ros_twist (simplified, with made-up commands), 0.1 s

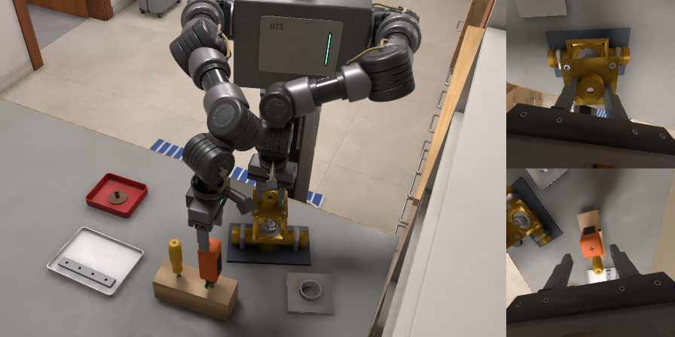R 687 -160 264, 1 0 -100, 97 -23 1, 64. L 474 -42 158, 0 0 -100, -21 -98 0, 43. Base. Camera 1359 -41 1094, -73 -4 -69, -9 100 3

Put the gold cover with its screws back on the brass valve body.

right_twist: {linear: {x: 0.000, y: 0.000, z: 0.000}, angular: {x: 0.00, y: 0.00, z: 0.00}}
right_gripper: {position: 0.064}
left_twist: {linear: {x: 0.044, y: 0.016, z: -0.046}, angular: {x: 0.00, y: 0.00, z: 0.00}}
left_gripper: {position: 0.031}
cmd_vel: {linear: {x: 0.000, y: 0.000}, angular: {z: 0.00}}
